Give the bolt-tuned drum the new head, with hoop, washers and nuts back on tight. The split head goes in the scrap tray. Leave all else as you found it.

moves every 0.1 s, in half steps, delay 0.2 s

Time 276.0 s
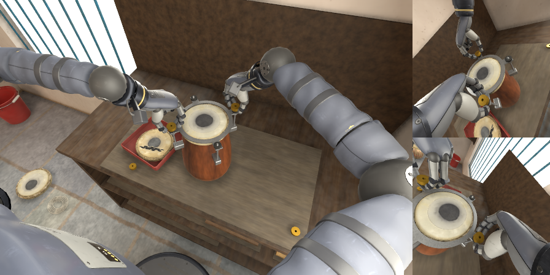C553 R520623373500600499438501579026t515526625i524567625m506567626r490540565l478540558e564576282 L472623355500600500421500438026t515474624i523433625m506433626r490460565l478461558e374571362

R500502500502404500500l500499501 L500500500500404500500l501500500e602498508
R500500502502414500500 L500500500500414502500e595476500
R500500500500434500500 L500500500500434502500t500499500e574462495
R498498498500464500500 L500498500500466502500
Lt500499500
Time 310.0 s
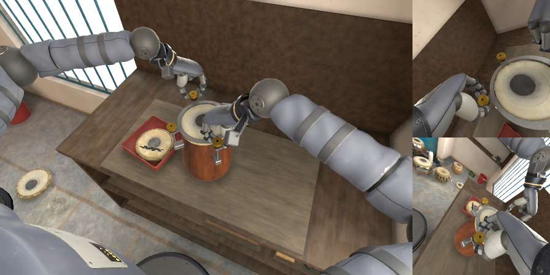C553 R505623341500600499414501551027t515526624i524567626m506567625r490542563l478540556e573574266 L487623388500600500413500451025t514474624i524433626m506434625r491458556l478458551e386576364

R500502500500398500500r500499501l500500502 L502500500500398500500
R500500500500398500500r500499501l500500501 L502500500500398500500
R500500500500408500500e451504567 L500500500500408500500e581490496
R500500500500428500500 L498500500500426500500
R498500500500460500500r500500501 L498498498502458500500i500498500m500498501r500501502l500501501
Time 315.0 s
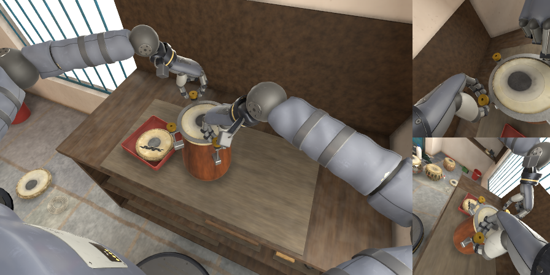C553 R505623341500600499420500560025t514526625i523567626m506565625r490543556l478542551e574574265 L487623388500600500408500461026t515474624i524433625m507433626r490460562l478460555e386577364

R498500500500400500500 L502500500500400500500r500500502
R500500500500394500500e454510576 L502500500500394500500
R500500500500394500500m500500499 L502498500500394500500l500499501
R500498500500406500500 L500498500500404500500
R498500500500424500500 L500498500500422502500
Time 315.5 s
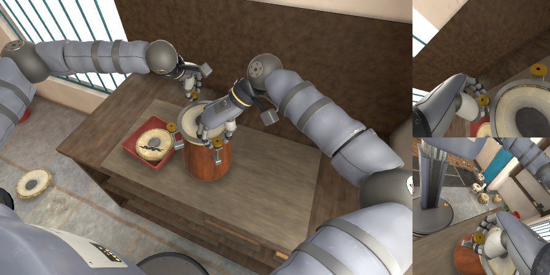C553 R505623341500600500403500475025t514526625i523567626m506565625r490543556l478542551e566578280 L487623388500600500473500404026t515474624i524433625m507433626r490460566l479461559e396573365

R500500498500456500500e473496530 L498502498500454502500
R500500498
hold
hold
hold
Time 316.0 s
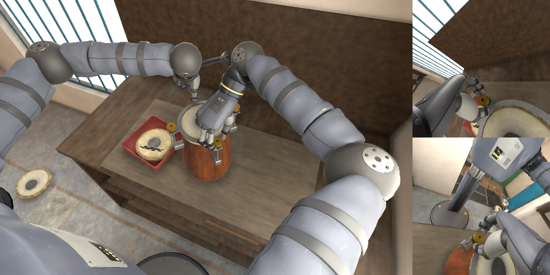C553 R505623341500600500424499435026t514526625i523567626m506566624r490543556l478542551e557578291 L487623388500600500519500402026t515474624i524433625m507433626r490460566l479461559e410574364

hold
L502498500
hold
hold
hold
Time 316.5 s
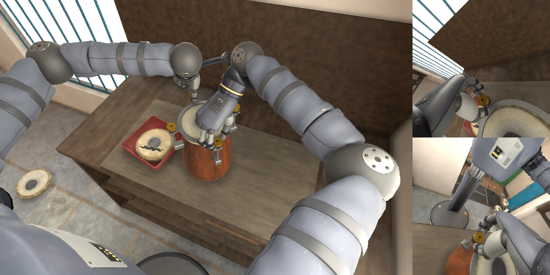C553 R505623341500600500424500435026t514526625i523567626m506566624r490543556l478542551e557578291 L487623388500600500518500402026t515474624i524433625m507433626r490460566l479461559e411574364

R500500500500502500500t501506500i500494500m500498502r500497510l501497509 L500500500500502500500t500495500i500505500m500506500
R500500500500506500500 L500500500500506500500
R500500500500514500500t500503500i500494500m500502501 L500498500500514500500i500505500m500503500
R500500500500522500500t501505499i500497499m500499499 L500498500500524500500t500497499i499501499m500503498
R500500500500538500500t501512496i499495497m500495497r500500498l500501498 L500500500500540500500t500490497i499504498m499506497r500500498l500500499
R500500500500556500500t502514496i499494498r500500497l501500497e535496459 L500500500500556500500t501484495i499507498m499509496r500500497l500500497e446494506
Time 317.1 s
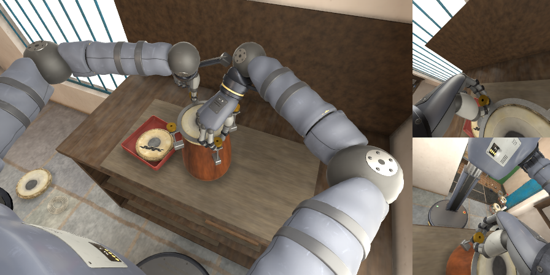C553 R505623341500600500419500441022t514528625i524564626m506566626r490540565l479539559e557579290 L487623388500600500511500401022t516472625i524436626m507435626r490460566l479461559e409574364

R500500500500578500500t502511497m500496499l501500497 L498500500500578500500t500482495i499507498
R500498500500594500500t503512497i498493498m500496499r500500497l501501497 L498498500500594500500m500508497r500500497
R500500500500600500500r500500497l501500497e548486424 L498500500498600498500r500500497l501499498
R500500500502600500500t503513496l500500498e523486455 L498500500498600498500t499484495l501499498e440506497
R498500500502594500500t503515496i499491498m500495498r500500497l500500498e530470438 L498500502500594498500m500509497r500500497l501499498e458498498
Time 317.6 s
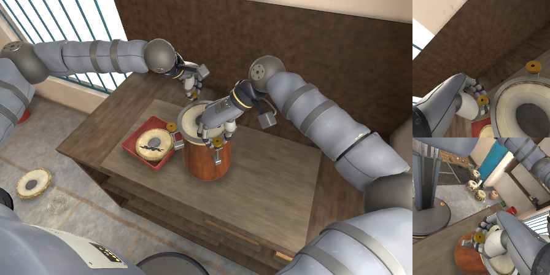C553 R505623341500600499400500502020t514530624i524564626m506564625r490540562l479539556e567578278 L487623388499600500448500415019t516470624i524437625m506436625r490460562l479461556e395574365

R500500500502588502500l500501498 L500500502500588498500i499507498l500500498
R500500500500584502500r500501497 L500500502500582500500r500500497l500500498
R498500500500582502500t502515495i498491497l500501498 L500500502500582500500
R498500500500582500500t503517495i498491497m500494498 L500500502498582500500t498484495r500499498l500499498e530520503
R500500502500584500500r499501499l500501499e494496513 L500500502498582500500
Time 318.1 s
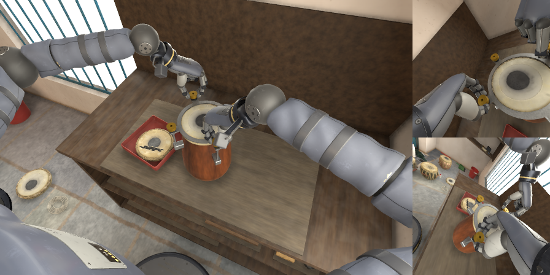C553 R505623341500600500433500575019t514530624i525564626m506564625r490541558l479540552e574571264 L487623388499600501402499480019t517470624i524437625m506436626r491460559l479460553e386576364

R500500502500586500500 L500500502498584500500
R500500502500590500500r500501499 L502500502498590500500r499499499l500499499
R500500502498598500500e465488570 L502500500500598500500e602498493
R500500502498598500500 L502500500500598500500
R500500502500588498500 L502500500500588500500t497484495r500498499
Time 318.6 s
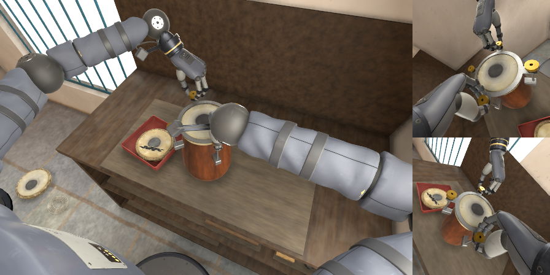C553 R505623340499600500505500600019t514530624i524564625m506564625r490542556l478541551e572569268 L487623388500600500416500555019t517470624i524437625m506436626r490458557l478458551e399581365

R500500502500564498500 L502500500500564500500
R500498502498534498500 L502500498500532502500
Rt505517495i498491497r499501500l500501500
L502500498500502502500
hold
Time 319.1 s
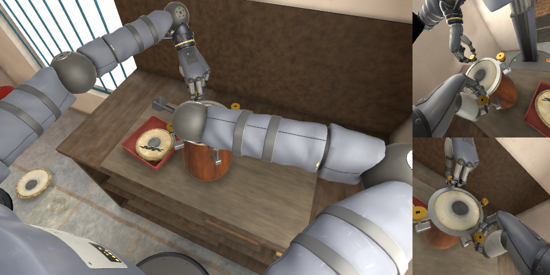C553 R505623341500600501558500581019t514530624i524564625m506564625r490542556l478541551e563568283 L487623388501600500458500591019t516471624i524437625m506436626r490457556l478458551e423579361

hold
R502500502500498500500t503510498i499495499m500497499 L502500498500496502500t498491497i499503499m500505498
R502500502500494500500t500501500i500499500m500499500 L502498498500492502500t500499500i500501500m500501500
R502500502498486500500t500499500i500501500m500502500e508494489 L502500498500486500500t500501500i500499500m500499500
R500500502498476500500t500498500i500503500m500503500 L502500500500478500500t500502500i500497500m500497500
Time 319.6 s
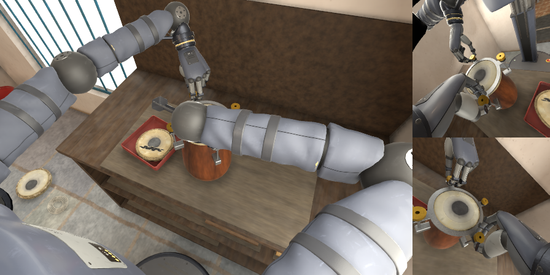C553 R505623341500600501557499582020t514529625i524564626m506564625r490543556l478542551e563568283 L487623388500600500457500590020t516471624i524437625m506436626r490457556l478458551e423579360

R500500500500460500500m500503500 L500500500500460500500
R500500500500444500500 L500500500500442502500e421506516
R502500498498422500500m500499500 L498500500500422500500i500499500
R502500498498406500500t499501499m500499500 L500498500500406500500
R502500498500406502500e527496439 L498500500498406498500e402492507
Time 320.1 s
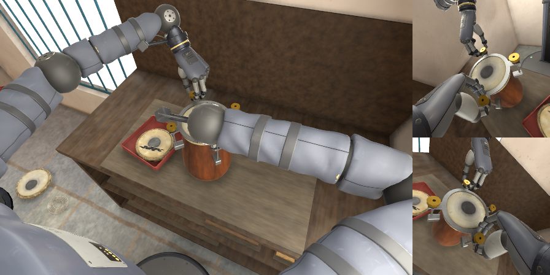C553 R504623341500600500525500597027t515526625i524567626m506567625r490543556l478542551e567568277 L488623388499600500428499570025t516474624i524434625m506433626r490457556l478458551e411580364

R500498500502412502500t499500500 L500500498498414498500
R500498500502418502500t500499500r500499501l500499501 L500500500500418500500m500499500
R502500500502422502500 L500498500500420500500r500502502l500501502
R502500500500422500500e499506504 L500498500500422498500r500502504l500502504
R502500502500420500500 L502500498498422498500t499500500r500501503l500501503
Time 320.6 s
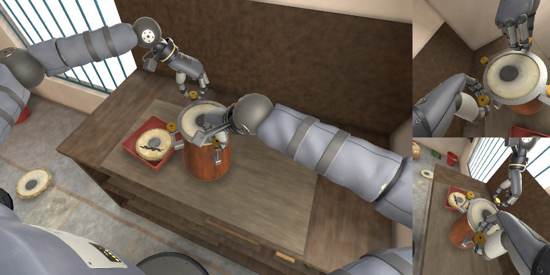C553 R505623341500600500447500585026t514526624i524567626m506566625r490542557l478542552e574568264 L487623388499600500400499496026t516474624i524434625m506432626r490457556l478458551e389577365

R500498502500418500500r500499504l501499502 L500500500498420500500r500500502
R498500500500416500500t501500500m500501500l501498503e481528546 L500500500500416500500i500499500r500500502l500500502
R500502500500408500500i499500500l500499502 L502500500500406500500e542488502
R500502500500400500500r500500502l501498503 L502500500500398500500r500500502
R498500500500394500500r500500502l501499503e452514578 L502500502500394500500r500500502l500500502
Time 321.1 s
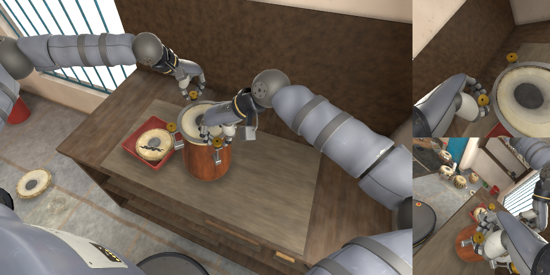C553 R505623341500600499404501527026t514526624i524567626m506567625r490541561l478540554e572573270 L487623388500600500429500430026t515474624i524433625m506432626r490458560l478459555e388570364

R498498500500396500500r500500502 L500500502500396500500
R500500500500408500500r500500502e447496569 L500500500500408500500r500500502
R500500500500426500500r500500502l500500502 L500500498500426502500r500500502l501500501
R500498500500458498500r500500502 L500498498500456502500
R500500500500486498500r500500502
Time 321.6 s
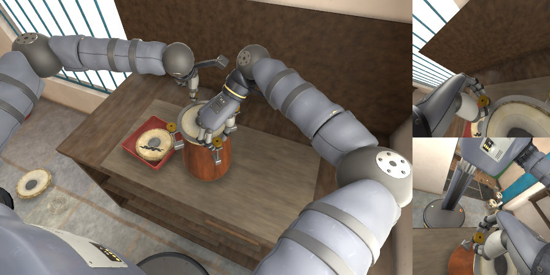C553 R505623341499600500419499442027t515526624i523567626m506567625r490541564l479538557e559576288 L487623389501600500509500400027t515474624i524433625m506432626r490458563l478460557e406569364

Rl500501501 Lr500501501l500501501
hold
Rt500505500i500494500m500496500 Lt500495500i500504500m500506499r500501502l500501502
R500500500500504500500 L500502500500504500500
R500500500500508500500i500494500m500496500 L500500500500508500500t500499500i500504500m500506500
R500502500500514500500t500499500i500499499m500495500 L498500500500514500500t500501500i500504500m499500500
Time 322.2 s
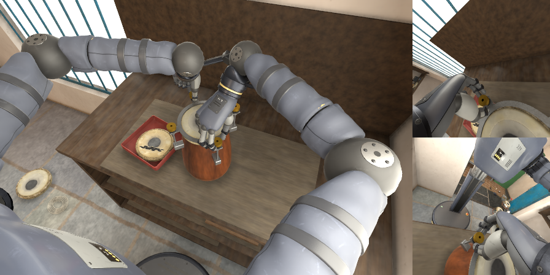C553 R505623341500600500426500432025t515527624i524566626m506567625r490541566l478539560e556576292 L487623388500600500522500402025t515474624i524433625m506433626r490459565l478461559e412569363

R500502500500524500500t501506498i499495498m500498499 L500500500500524500500t500493499i499502500m500502499r500500499l501500499
R500500500500542500500t502513497i499492498m500496498r500500497l501500498 L500502500500540500500t501486496i499504498m500505497r500500497l501500497e465492505
R502500500500560500500t503520494i498490497m500494497 L500502500500558500500t501482495i499506498m500507497
R502500498500580500500t502513497i499492498m500496498r500500497l501501497e548494441 L500500500498580500500r500500497l501500497
R500500500500594500500t503513496r500500497 L500500500498596500500t501483495i499508498r500500497l501500497
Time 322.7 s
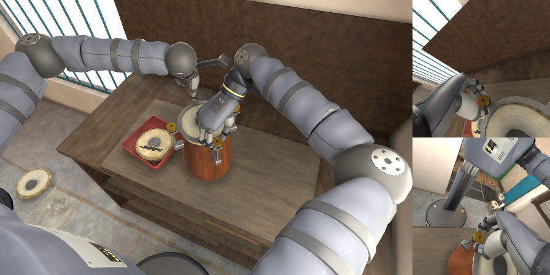C553 R505623341500600499414500448021t514528624i524564626m506563625r490541565l478539559e559577288 L487623388500600500502500400021t515472625i524436625m506437625r490460565l479461559e407569364

R500500500502600500500t504515496i499491497m500495498l501500498 L500500500500600500500m500507498r500500497
R500500498502598500500t504517495i498490497m500493497r500500497l500500498e541476427 L500500500500598498500r500500497l500500498e442506497
R500500498502592500500t503512497i498492498m500496499l500500498 L500500500500592498500r500500497l500500498
R500500500500584502500t503513497r500501497l500500498e517454456 L500500500500586498500
R500500500500580502500t504516496i498491497m500495498l500501498 L500500500500580500500r500499497l500499498
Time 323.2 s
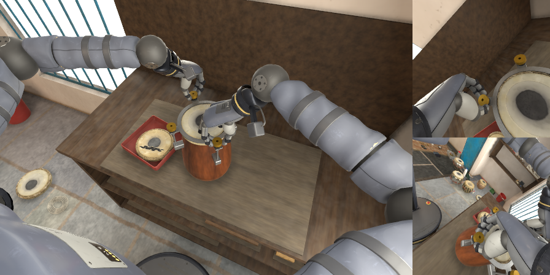C553 R505623341501600500404501528019t514529624i524563626m506563625r490541561l479540555e571574271 L487623388499600500428499430019t515471624i524436625m506437625r490460560l479461555e389570365

R500500500500578500500t503513497i499492498m500496499r500501497l500501498 L500500500500578500500
R498500498500576500500l500501498e502478490 L500500500500576500500e521518505
R498500498500578500500m499496498r500501498l500501498e499516506 L500500500500580500500r499499499l500499499
R498500500500584500500t504515495i498491497m499494497e494546525 L500500498500586500500
R500502500500592500500t505517495i498490497m500493497r500501499 L500500498500592500500
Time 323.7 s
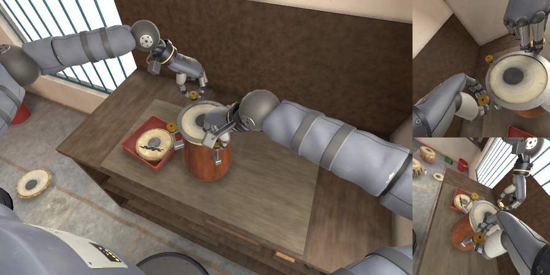C553 R505623341500600500447500585020t514529624i524563626m506563625r490542557l478541552e573564263 L487623388500600500400500496019t515471624i524436625m506437625r491459557l479460552e388575365

R500500500500600500500 L500500500500598500500t500483495r500498499l500499499
R500500500500600500500 L500500498500598498500
R498500502500590500500 L500500498500588500500
R498500502498568498500 L500500498502568500500
R498500502498536498500 L500500498502536502500
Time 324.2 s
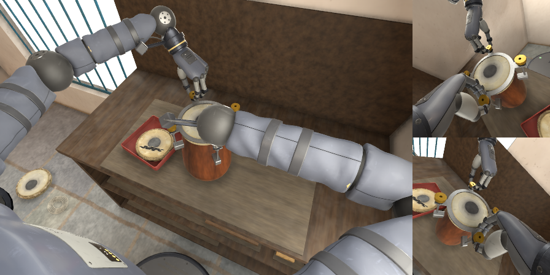C553 R505623341499600501527500596019t514529624i524563626m506563625r490543556l478542551e569569275 L487623389500600500430501572019t515471624i524436625m506437625r490457556l478458551e409580364

L500500498502512502500
hold
Rt506518495
Rt504511497i499494498m500496498 Lt500489497i499504498m500504498
R500500500498498500500t501502500i500499500m500499500 L500500500502496500500t500498500i500501500m500501500
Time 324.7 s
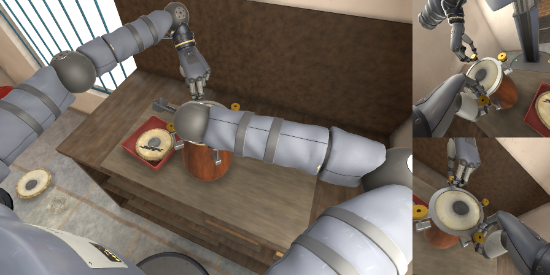C553 R505623341500600501555499583019t514529624i524563626m506563625r490543556l478542551e563569283 L487623388500600499456501590019t515472624i524437625m506438625r490457556l478458550e422578361

R500500502498492500500t500499500i500501500m500501500 L500500500502490500500t500501500i500499500m500499500
R498500500498484500500t500498500i500503500m500503500 L498500500500484500500t500502500i500497500m500497500e471498508
R498500500500472500500t500498500i500503500m500503500 L498500500500472500500t500502500i500497500m500497500
R500500500500456500500 L498500502500456502500
R500500498500438500500m500501500e532502446 L498500502500436502500
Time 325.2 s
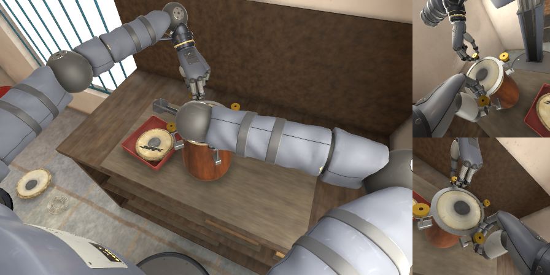C553 R505623341500600500550500587023t514526624i524564626m506564625r490543556l478542551e564569282 L487623388500600500450500587023t515474625i524436625m506436625r490457556l478458550e419578362

R500500498500416500500t501500500i500502500r500500503l500499503 L498500500500414500500t500499500m500499500r500501502l500501501e393500514
R500500498500404500500m500501500r500499503 L498500498502404498500m500499500
R500498498500408502500t501501500r500498507l501497504e522490447 L498500498500408498500
R502498500500416502500r500499504l501499504 L500498500500416498500r500500501l501500501
R502498502500420502500i499499499r500500504l500500503e507498483 L500500502500420498500r500501504l501501503e454450497
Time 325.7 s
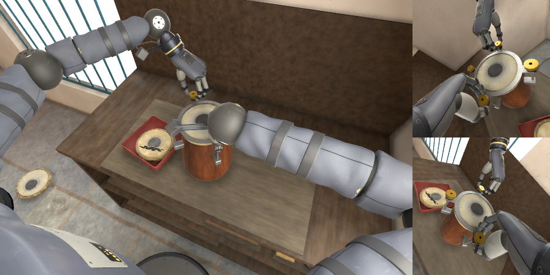C553 R505623341501600500489500599027t514525624i524568626m507566625r490542558l478541553e572570268 L487623388499600500409499540026t515475625i524433625m507433625r490458557l478459551e397579365

R502500502500422502500r500500502l500500503 L500500500500420500500r500501504
R502500500502422500500r500500502 L500500498498422500500r500500504l501502503
R500500500502420500500r500500502e492520523 L500500498498422500500r500500503l501502503e500478498
R500500500500420500500r500500502l501500501 L500498500500422500500
R498500500500418500500 L500500502500416500500l500500502
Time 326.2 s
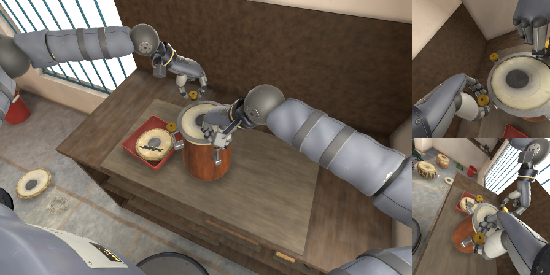C553 R505623341500600500425500566026t515526625i523567625m507567625r490541564l478539558e574571265 L487623388500600500405500468026t515474625i524433625m507433625r490459561l479460555e386568364

R498502500500408500500r500499501l500500501 L500500502500406500500r500501501
R500500500500398500500l500500501e459514573 L502500500500398500500r500501501
R500500500500394500500 L502498500502394500500l500499501
R500500502500398500500 L500498500502398500500
R500500502500410498500e445498566 L500498500500410500500r500500501l500500501
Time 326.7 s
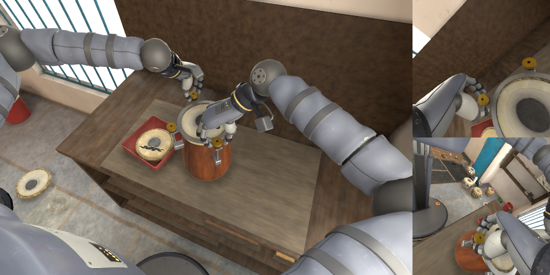C553 R505623341500600500400500492026t515526625i523567625m507567625r490540566l479539559e567577278 L487623388500600499457499410026t515474625i524433625m507433625r490459564l479461558e395564364

R500500500500432498500 L500500498498432500500l500500501
R500500498500464498500 L500500498500464502500
L500502498500488502500
Lr500500501
hold
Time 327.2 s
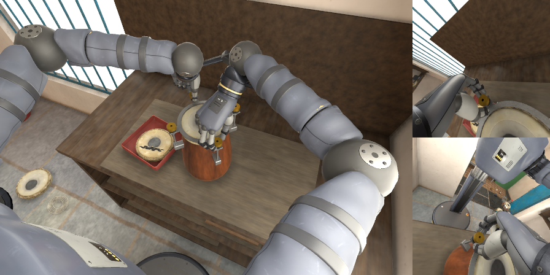C553 R505623341500600500428500430026t515526625i523567625m507567625r490540566l479539560e556577292 L487623388500600500524500403026t515474625i524433625m507433625r490460565l479461559e412564363

R500500500500502500500t500506500i500496500m500496500 Lt500493500i500505500m500505500
R500500500500504500500 L498500500500504500500
R500500500500510500500t500501499i500496500m500496500 L500500500500510500500t500493500i500505500m500505500
R498500500500516500500t500503499i500500499m500499500 L500500500500516500500t500493498i499502499m500502499
R498500500500528500500t501510497i500497499m499496498r500500499l500500499 L500500500500528500500t501487496i498505498m499505497r500500497l500500498
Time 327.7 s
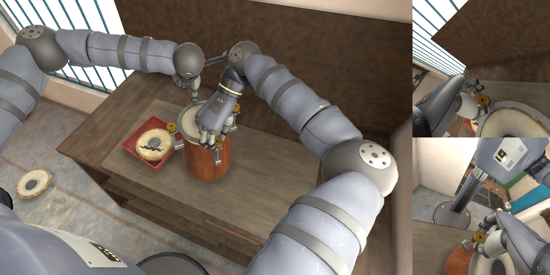C553 R505623341500600500427500431022t515528625i524565625m507565625r490540566l479539560e556577292 L487623388500600500523500403022t515472625i525435626m507435626r490460566l479461559e413564363

R500500500500544500500t502517495i499495498m499494497r500500497l500500497e527496470 L500500500500544500500t501481493i498508497m499508496l501500497e459496506
R500500500500562500500t503520495i499493499m499492497l501500497 L500500500500562500500r500500497
R500498500500584500500t503518495i499493498m500492497r500500497 L498498500500584500500r500500497l501499498e424502507
R500498500500598500500r500500497l501501498 L498498500500598500500l500500498
R498500500500600500500t502517495l500500498e548482424 L500498500500600498500r500500497l500500498e427508501
